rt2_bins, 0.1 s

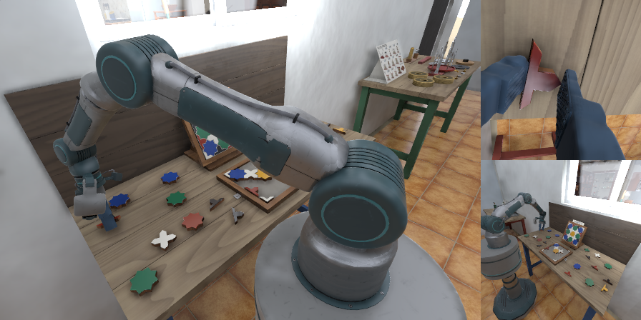R 485 442 39, -24 -5 -97, -95 -21 24, 33. Base. Camera -172 272 611, 78 -31 -55, -40 -92 -4

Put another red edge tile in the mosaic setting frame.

0 130 116 136 128 128 129 188 128 128 128
